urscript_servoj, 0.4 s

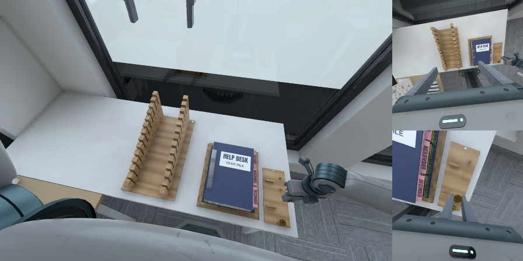R joints 42 65 -83 127 50 -74 -121, 366 -332 89, 1 0 -100, 14 -99 0, 22. L joints 132 35 -104 98 125 -97 61, 538 181 657, 0 0 -100, 0 -100 0, 128. Torso joints 871. Base. Head 12 54. Camera 126 13 818, 57 12 -82, 20 -98 0
servoj([0.7297, 1.1311, -1.4520, 2.2224, 0.8716, -1.2880, -2.1093]) # right
rq_move(210) # right
servoj([2.3023, 0.6127, -1.8079, 1.7147, 2.1800, -1.6888, 1.0678]) # left
rq_move(0) # left
set_torso([0.871])
set_base([0.000, 0.000, 0.0000])
set_head([0.2018, 0.9506])

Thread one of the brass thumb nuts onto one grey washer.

servoj([0.8459, 0.9414, -1.4704, 2.3035, 0.9236, -1.4904, -2.2231]) # right
rq_move(255) # right
set_base([0.000, 0.000, -0.0001])
